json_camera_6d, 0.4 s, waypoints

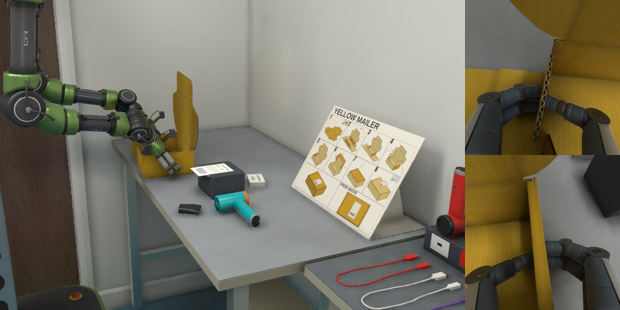R -190 55 1798, 57 74 36, 26 25 -93, 5, tips 0 -13 126, 12 8 129, -12 8 129. L -251 -24 2041, 58 69 43, 31 30 -90, 0, tips 0 5 126, 12 -8 130, -12 -10 130. Base. Camera 1429, 0 -95 -31
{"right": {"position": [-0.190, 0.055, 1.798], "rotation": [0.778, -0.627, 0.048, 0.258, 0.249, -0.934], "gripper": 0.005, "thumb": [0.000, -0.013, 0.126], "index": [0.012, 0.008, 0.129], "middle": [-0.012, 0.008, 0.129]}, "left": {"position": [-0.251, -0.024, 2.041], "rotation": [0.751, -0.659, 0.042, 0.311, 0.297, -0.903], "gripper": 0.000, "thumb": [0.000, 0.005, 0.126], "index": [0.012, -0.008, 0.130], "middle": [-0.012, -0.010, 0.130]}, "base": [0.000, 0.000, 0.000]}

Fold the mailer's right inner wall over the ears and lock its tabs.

{"right": {"position": [-0.190, 0.049, 1.798], "rotation": [0.729, -0.684, 0.023, 0.288, 0.276, -0.917], "gripper": 0.000, "thumb": [0.000, -0.012, 0.126], "index": [0.012, 0.005, 0.128], "middle": [-0.012, 0.004, 0.128]}, "left": {"position": [-0.251, -0.021, 2.042], "rotation": [0.753, -0.656, 0.047, 0.311, 0.292, -0.904], "gripper": 0.000, "thumb": [0.000, 0.004, 0.126], "index": [0.012, -0.007, 0.130], "middle": [-0.012, -0.009, 0.130]}, "base": [0.000, 0.000, 0.000]}
